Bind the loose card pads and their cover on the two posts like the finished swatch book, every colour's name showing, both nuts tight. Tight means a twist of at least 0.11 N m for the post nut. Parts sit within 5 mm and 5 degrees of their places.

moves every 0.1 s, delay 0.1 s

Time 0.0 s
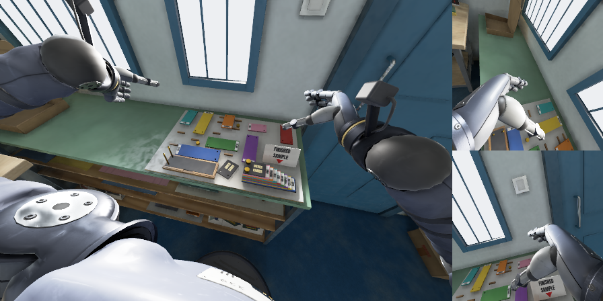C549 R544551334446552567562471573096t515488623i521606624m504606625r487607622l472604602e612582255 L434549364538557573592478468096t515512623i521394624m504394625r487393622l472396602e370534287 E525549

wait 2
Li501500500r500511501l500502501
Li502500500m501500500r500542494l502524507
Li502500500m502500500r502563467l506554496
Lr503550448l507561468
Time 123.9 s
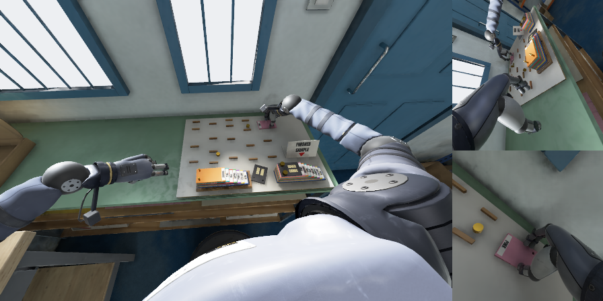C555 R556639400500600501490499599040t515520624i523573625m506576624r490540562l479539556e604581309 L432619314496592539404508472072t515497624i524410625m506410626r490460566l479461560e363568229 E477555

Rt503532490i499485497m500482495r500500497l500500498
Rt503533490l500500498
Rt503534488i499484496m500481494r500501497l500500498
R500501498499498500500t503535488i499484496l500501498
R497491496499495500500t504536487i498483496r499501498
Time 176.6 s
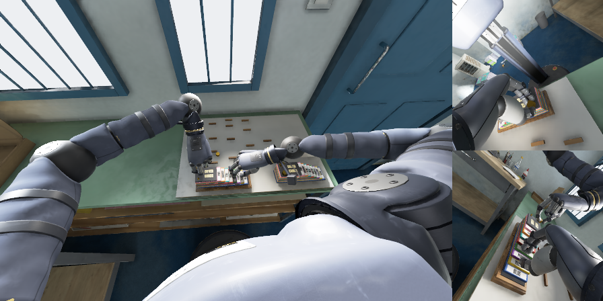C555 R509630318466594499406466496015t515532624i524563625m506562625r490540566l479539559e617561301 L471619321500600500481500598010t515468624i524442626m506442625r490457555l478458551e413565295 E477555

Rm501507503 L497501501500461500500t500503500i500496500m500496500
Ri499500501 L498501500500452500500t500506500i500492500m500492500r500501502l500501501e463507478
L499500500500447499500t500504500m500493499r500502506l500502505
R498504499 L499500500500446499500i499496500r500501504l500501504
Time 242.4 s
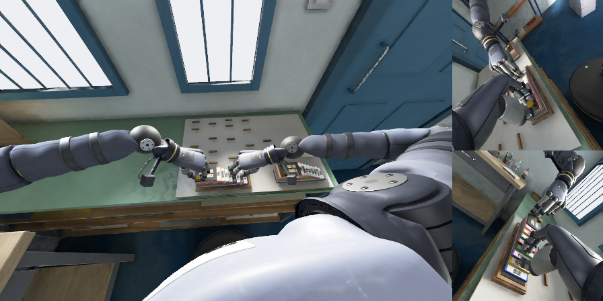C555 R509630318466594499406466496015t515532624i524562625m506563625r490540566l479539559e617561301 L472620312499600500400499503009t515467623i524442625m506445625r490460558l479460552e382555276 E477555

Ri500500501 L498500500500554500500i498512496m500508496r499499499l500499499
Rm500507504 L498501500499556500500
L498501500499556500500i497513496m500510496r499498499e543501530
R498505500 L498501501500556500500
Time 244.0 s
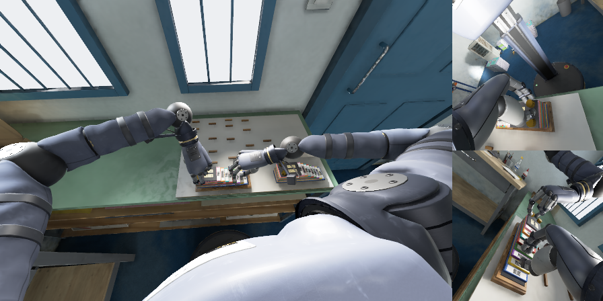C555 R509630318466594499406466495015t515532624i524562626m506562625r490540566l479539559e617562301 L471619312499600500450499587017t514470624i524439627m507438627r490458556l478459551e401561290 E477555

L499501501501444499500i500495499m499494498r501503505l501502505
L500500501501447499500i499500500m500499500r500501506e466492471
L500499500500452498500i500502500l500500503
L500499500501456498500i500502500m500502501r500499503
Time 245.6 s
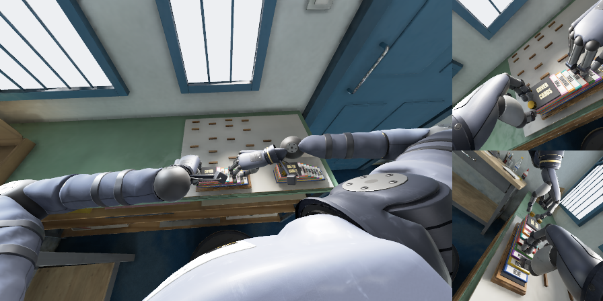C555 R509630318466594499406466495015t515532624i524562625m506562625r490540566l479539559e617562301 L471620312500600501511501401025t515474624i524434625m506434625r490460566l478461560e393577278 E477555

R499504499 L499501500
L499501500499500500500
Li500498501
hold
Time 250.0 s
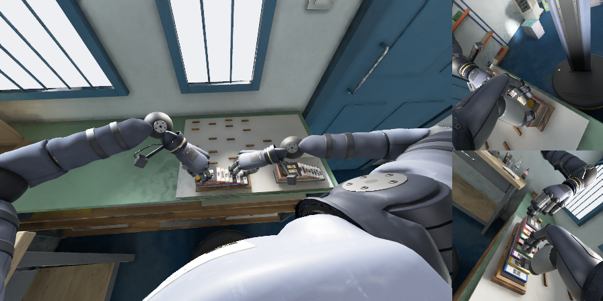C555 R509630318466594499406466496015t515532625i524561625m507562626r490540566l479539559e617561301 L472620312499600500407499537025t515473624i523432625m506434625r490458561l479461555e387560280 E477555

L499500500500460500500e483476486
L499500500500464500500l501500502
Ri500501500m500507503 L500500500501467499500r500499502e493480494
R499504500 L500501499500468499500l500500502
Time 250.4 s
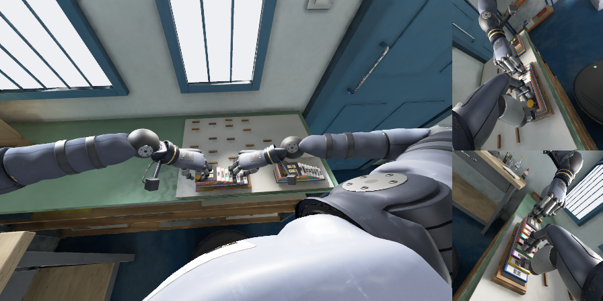C555 R509630318466594499406466496015t515532625i524561625m506562625r490540566l479539559e617561301 L472619312498600500403498477025t515473624i524433625m507434625r490460565l478461557e380551274 E477555

Rt500500499 L499500498500467500500l500500502
R498505500 L499500499500464500500
L499500500500461500500
L499500501501455500500
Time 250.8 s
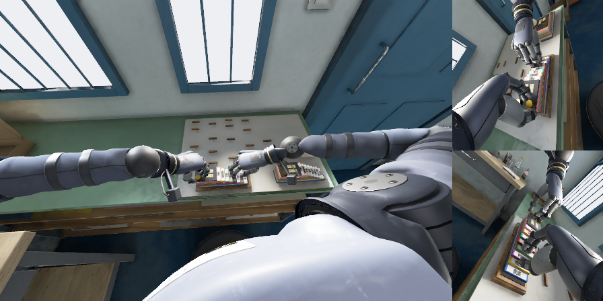C555 R509630318466594499406466495015t515532624i524562625m506562625r490540566l479539559e617562301 L472620311499600500425499434025t515473624i523433625m507434625r490460566l478461559e379553272 E477555

R499504500 L500500501501450500500
L500500502501447500500e535530526
Rm501507504 L500501502500449500500
L500501501500467500500
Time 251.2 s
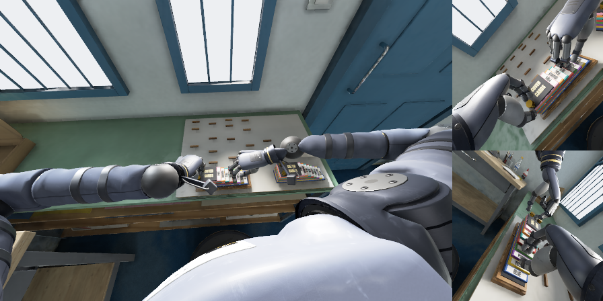C555 R509630318466594499406466495015t515532624i524562625m506562625r490540566l479539559e617562301 L472619312500600500487500401024t515473624i523433625m507434625r490460566l479461560e388567278 E477555

L499501500500488501500
hold
Rm501508503
Lt500495500i500504500m500504500
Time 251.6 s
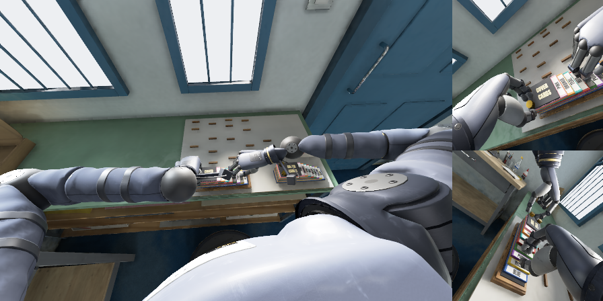C555 R509630318466594499406466495015t515532624i524562625m506561625r490540566l479539559e617562301 L472619312500600501516501401025t515473624i523433625m507434625r490460566l479461560e395572282 E477555

L499500501i500505500m500505500
L498501501499501500500t500495500i500505500m500505500
R499504499m500508503 L498501501t500495500i500505500m500505500
L498500501499501500500t499500500i500505500m500505500
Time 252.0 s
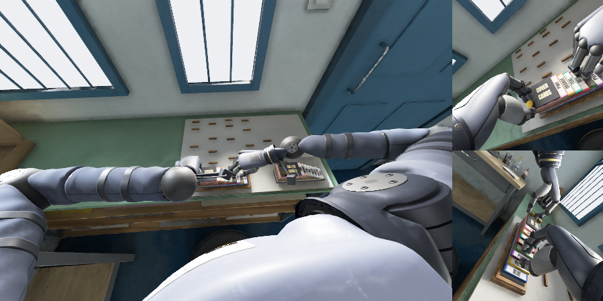C555 R509630318466594499406466496015t515532624i524562625m507562625r490540566l479539559e617562301 L472620312499600500515500401016t515469625i524438625m507438625r490460566l479461560e394572282 E477555

L499500501500502500500t500501500i500505500m500505500
L499501501500503500500t500497499i500501499m500501499
L499500500500510500500t501488497i499502499m499502498r500500498l500500499
R499505499 L499500499500521500500t501482495i499505498m499505497r500500497l501500497e482486490
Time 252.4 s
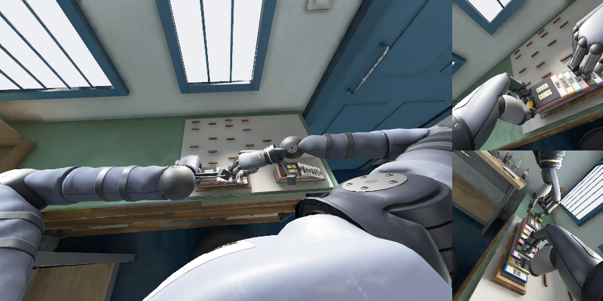C555 R509630318466594499406466496015t515532624i524562625m506562625r490540566l479539559e617562301 L472620312499600500512500401013t515470625i524442626m507442626r490460566l479461560e393571282 E477555

L499500500500536500500t501480494i499508498m499507497
R499504500 L499500501499548500500i499509497m500508497r500500497l501499497
L499501501499551499500t500483494r500500497e472469479
L499501501499549499500r500500497l501500498e484460490
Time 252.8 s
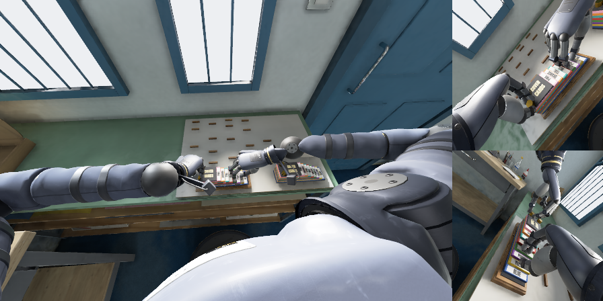C555 R509630318466594499406466495015t515532624i524562625m506562625r490540566l479539559e617562301 L472620312498600499464498407009t516466624i524442625m506442625r490460563l479461556e383563275 E477555

Rt500500501 L499500500500543499500i498507497r500500497l500500498
L499500501500536499500e499467503
Rm500508504 L499500501499532499500m500509496r500499497l500500498
L499500501499530499500
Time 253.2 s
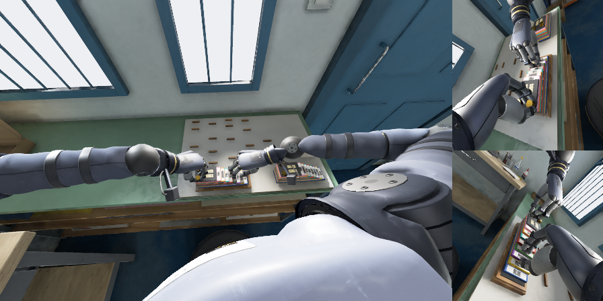C555 R509630318466594499406466495015t515532625i524562625m506562625r490540566l479539559e617562301 L472620312498600500415498447009t516466624i524442625m506441625r490460560l479460554e379548273 E477555

L499501501500531499500r500499498l500499498e503508504
R499505500 L499500501500532499500e504531503
Rm501508503 L500500501500533499500r500499498e507541504
L499501501500539500500
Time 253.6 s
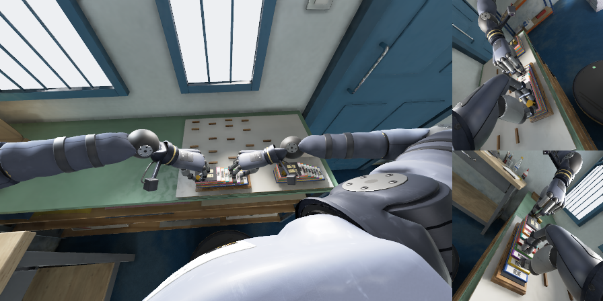C555 R509630318466594499406466495015t515532625i524562625m506562626r490540566l479539559e617562301 L471620312499600500400499491009t516466624i524442625m507441625r490459557l478460552e381550275 E477555

R499504500t500500499 L499501501499548500500r499499499l500499499
L500501500499554500500
L500501500499556500500
R499504499 L499500500500557500500e544500531
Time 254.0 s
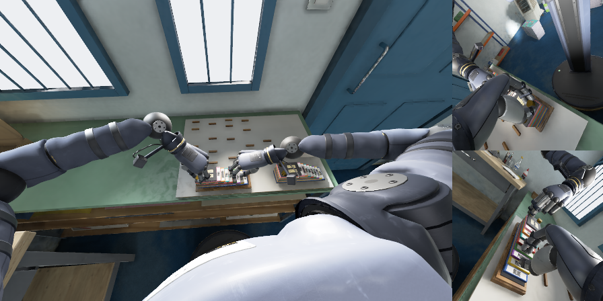C555 R509630318466594499406466496015t515532624i524562625m507562625r490540566l479539559e617562301 L472620312499600500416500555009t516466624i524442625m507441625r490458556l478459551e391560283 E477555

L500500500500556500500e544494528
L500500500500541501500e533489520
L499500500500519501500
hold
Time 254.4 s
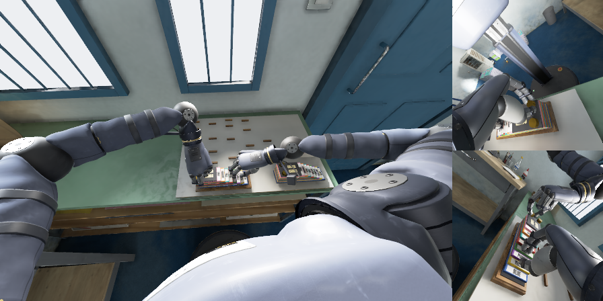C555 R509630318466594499406466496015t515532624i524562625m507562625r490540566l479539559e617562301 L472620312500600499476501597009t516466624i524442625m507441625r490458556l478458551e407558293 E477555

Rm500508503 L499500500500501501500
hold
Lt499484495r500499500
L499500500501500500500t499492498i499503499m499504498
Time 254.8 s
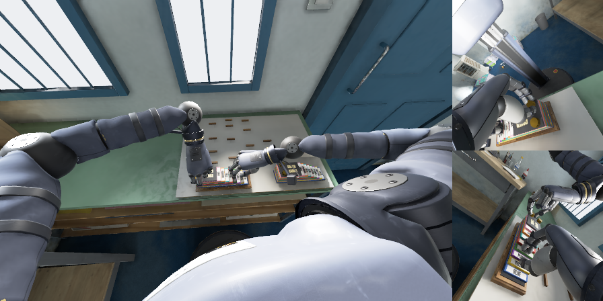C555 R509630318466594499406466496015t515532624i524562625m506562625r490540566l479539559e617561301 L472619312499600499481501598009t516466624i524442625m507441625r490458556l478458551e409558294 E477555

L499501500502499500500t500501500i500499500m500499500r500501500
L499501500501489500500t500501500i500498500m500498500r500501500
L499500500500474499500t500503500i500497500m501497500e479501489
L498501500500460499500t500503500i500496500m500496500
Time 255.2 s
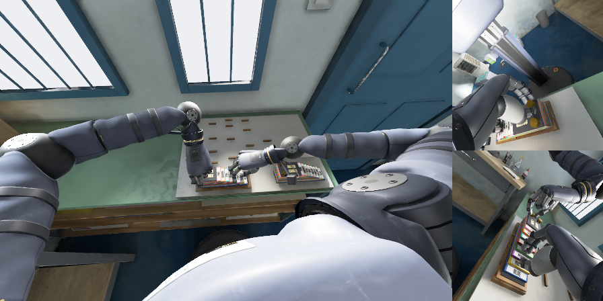C555 R509630318466594499406466495015t515532624i524562625m506562625r490540566l479539559e617562301 L472620312499600501475499597013t516468625i524440625m507440625r490458556l478458551e407558293 E477555

L498501500500451500500t500505500i500495500m500494500r500501502l500501502
L499500500500448499500i500496500r500501503l500501503e461500472
L499500500501447499500r500501507l501502506
L499500500501449499500t499500500r500501506l501500504e468489473
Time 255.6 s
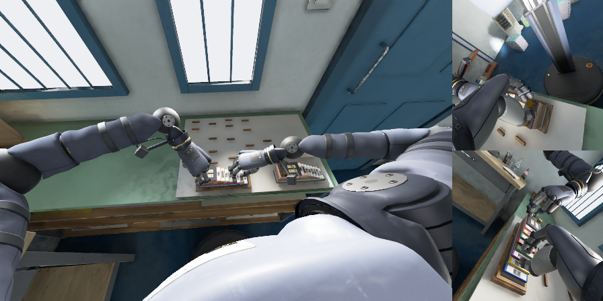C555 R509630318466594499406466495015t515532624i524562625m506562625r490540566l479539559e617562301 L472620312499600500420499560023t516473625i524435625m507434625r490459558l478459552e392559284 E477555

L499500500500454499500i500499500l501500502
L499499501500458499500r500500502l500500502e483476485
L499500500501463499500r500500502
L499500500501468499500r500500502e495477495
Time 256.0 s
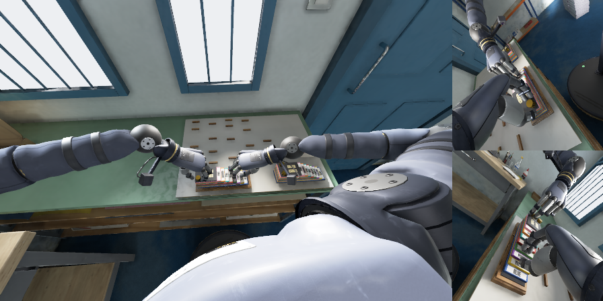C555 R509630318466594499406466495015t515532624i524562625m506562625r490540566l479539559e617562301 L472620312499600500400499494024t515473625i524434625m507433625r490460564l478460557e381552275 E477555

L500500499500470499500l500500501
L500500499500470500500r500500501l501500501
L499500499500467500500
L498500500500464499500
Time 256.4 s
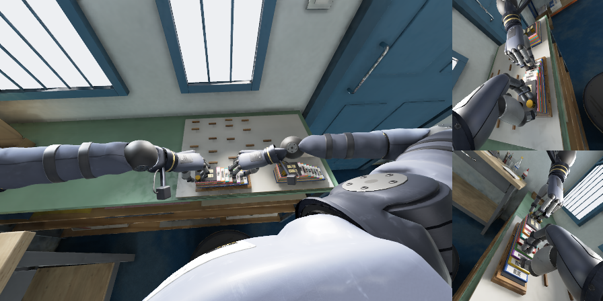C555 R509630318466594499406466496015t515532624i524562625m506562625r490540566l479539559e617561301 L471620311499600500413499450024t515473625i524433625m507433625r490460566l478460558e379547273 E477555

L499500500500460499500l500501501
L500500501500454500500e516531513
Rm501508504 L501500501501448500500
L500501502501446500500e537530528
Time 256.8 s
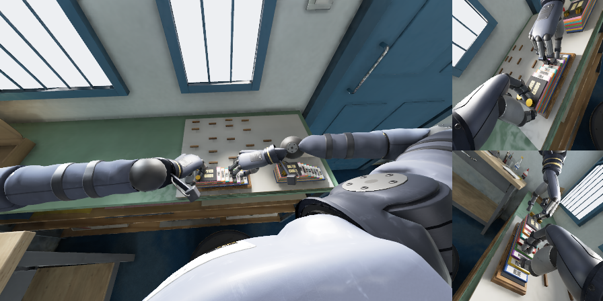C555 R509630318466594499406466496015t515532624i524562625m506562625r490540566l479539559e617561301 L472620311500600500456500410024t515473625i524433625m507434625r490460566l479461559e382559274 E477555

L500501501500456500500m499499500
L500500501500477501500
L499501500
hold
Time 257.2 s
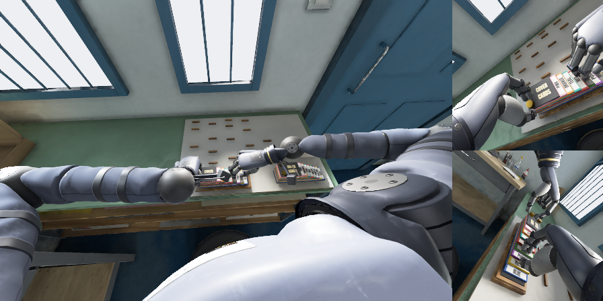C555 R509630318466594499406466496015t515532624i524562625m507562626r490540566l479539559e617561301 L472619311501600501515501401024t515473625i524433625m506433625r490460566l479461560e394569282 E477555

hold
Rm501508503
Lt500495499i500502500m500503500
L499500501499500500500t500494499i500504500m500504500
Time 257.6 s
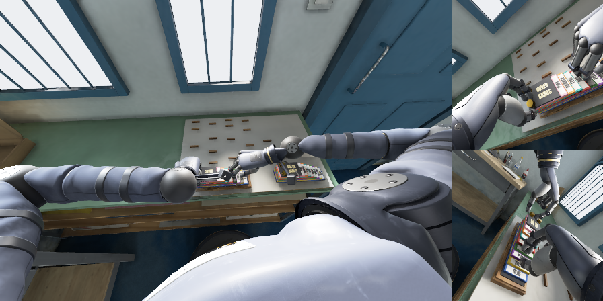C555 R509630318466594499406466496015t515532624i524562625m507562626r490540566l479539559e617561301 L472620311500600501515501401024t515473625i524434625m506433625r490460566l479461560e394569283 E477555

R499505499m500508503 L499500502t500494500m500505500
L499500502499501500500i500504500m500505500
R499504499 Lt500502500i500504500m500505500
L499500501500502500500i500504500m500505500
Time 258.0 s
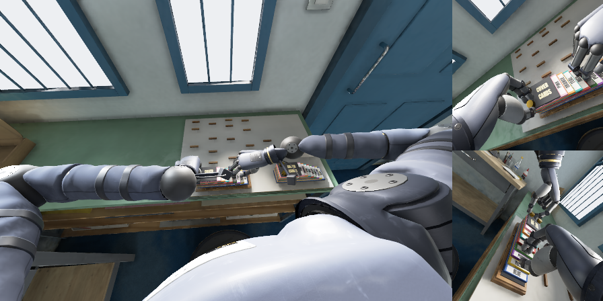C555 R509630318466594499406466495015t515532624i524562625m506562625r490540566l479539559e617562301 L472620312500600500515500401015t515468625i524438625m506439625r490460566l479461560e394569283 E477555

L499501501500503500500i500504500m500505500
L500501500500509499500i500505500m500502500
L500500500500519499500i500505500m500499500
L499500500500534500500t500497499i499501499m500502499e473481482
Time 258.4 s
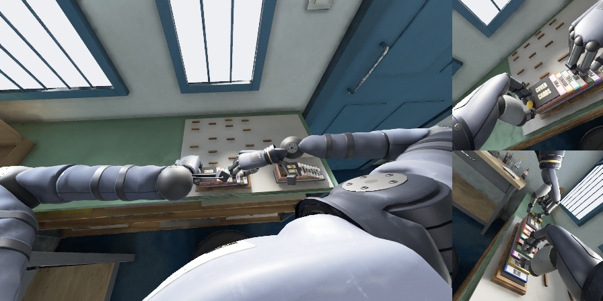C555 R509630318466594499406466496015t515532624i524562625m506562625r490540566l479539559e617562301 L472620312500600500508500400013t515470624i524442625m506443626r490460566l479461560e392568282 E477555

L499501499500547500500t501491498i499503498m500505498r500500498l500499499
L499501499499552500500t501486496i498506497m500508497r500500497l501500497e472467479
L499500499499551499500t501483495i498509497m500508496l501499497e481460487
Re499503501 L499500500500544499500t500485495m500509496r500500497e493457497
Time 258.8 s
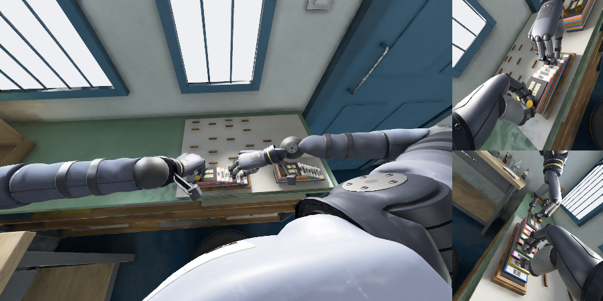C555 R509630318466594499406466495015t515532624i524562625m506562625r490540566l479539559e617562301 L472620312498600499440498420010t516467624i524442625m506443625r490460564l479461558e381558274 E477555

L499500500500535498500r500500497l501500498
L499500500499530499500l500500498
L498500500499529500500r500500497l500500498
L498500501500530500500e501511502
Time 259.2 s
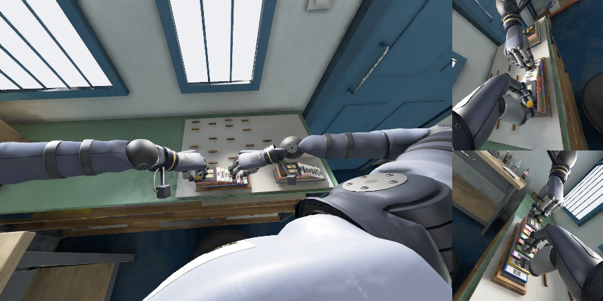C555 R509630318466594499406466495015t515532624i524562625m506562625r490540566l479539559e617561301 L472620312499600499408499461009t516467624i524443625m507443626r490460561l479460555e381542275 E477555

Rm501508503 L499500501500532500500r500499497l500499498e499537500
L498500501500533499500e504544502
R499504500 L498500501500537499500e512538508
L498501501500546500500t499486496r500499498l500499498
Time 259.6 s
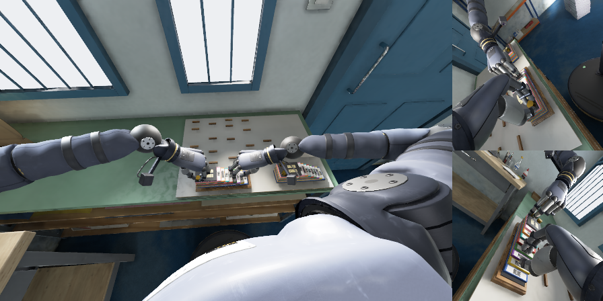C555 R509630318466594499406466496015t515532624i524562625m506562625r490540566l479539559e617562301 L472620312500600500400500507009t516467624i524442625m507443626r490459558l478459553e382553276 E477555

L499501500500553501500
L499501501500556501500e539505531
L498500501499556500500t499486495r499498499
L498500501500556501500e543495528
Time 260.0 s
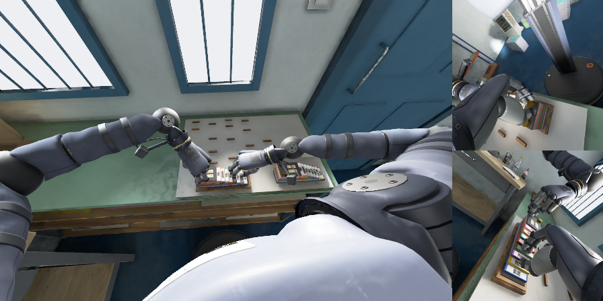C555 R509630318466594499406466496015t515532624i524562625m507562625r490540566l479539559e617562301 L472620312500600500434500575009t516467624i524443625m507443626r490458556l478458551e394560285 E477555

L499500501500546501500
Rm500507503 L499500501500524501500
L499500501500507501500
hold
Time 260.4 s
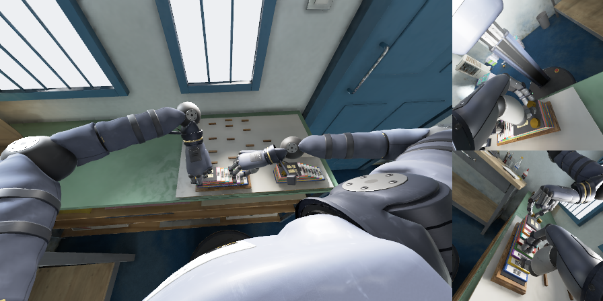C555 R509630318466594499406466495015t515532624i524562625m506562625r490540566l479539559e617562301 L472620312501600499480501598009t516468624i524443625m507443626r490457556l478458551e407559293 E477555

Lt498491497i499505498m499507496
hold
Lt499492498i499504498m499506497
L498500502t500497499i500502499m500502499
L498500502501497500500t501500500i500499500m501499500
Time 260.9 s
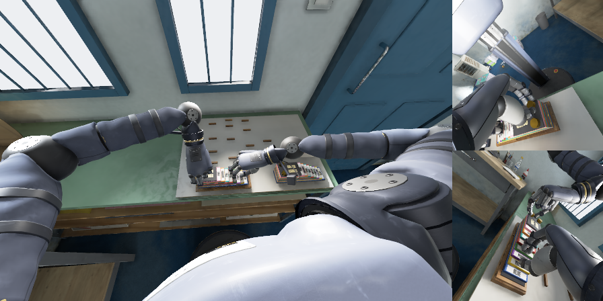C555 R509630318466594499406466495015t515532624i524562625m506562625r490540566l479539559e617562301 L472620312500600499480501598010t515468624i524442625m506443625r490457556l478458551e408559294 E477555

L498500502501484500500t501502500i500498500m501498500
L498501501501470500500t500504500i499497500m500498500e477501488
L498501501501457500500t500505500i499497500m500497500
R499505500 L498500501500449500500i500493500m500493499r500501502l500501501e462501475
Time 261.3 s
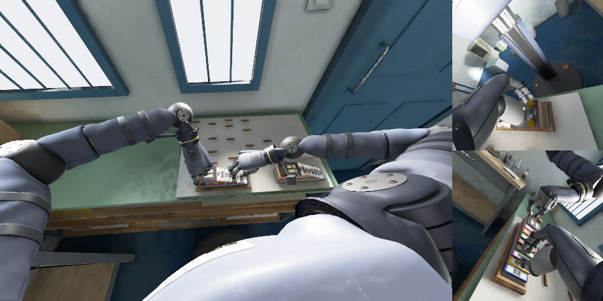C555 R509630318466594499406466495015t515532624i524562625m506562625r490540566l479539559e617561301 L472620312499600501452499588016t515470624i524439625m506439626r490457556l478458551e403559291 E477555

L499500501500446499500i500493500m500493499r500502506l501502505
R499504500 L499500500500447499500i500496500m500496500r500501504l500501504e463495470
L499500499500451499500i500499500r501503504l500501503
Rm500507503 L499500500501455499500i500501500m500501500r501502504l501502503e475483478
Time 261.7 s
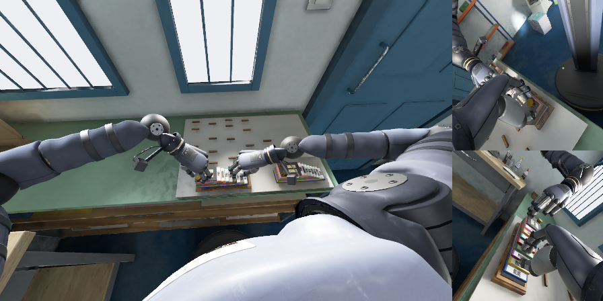C555 R509630318466594499406466495015t515532624i524562625m506562625r490540566l479539559e617562301 L471620312499600500404498529026t516473624i524432625m507432625r490459560l478460555e387559280 E477555

L499500500501459499500l501501503e483476485
L499500500500464499500r500500502
L500500500500467499500r499500502l500500501e493481494
L500500499500468499500r499499501l500500501
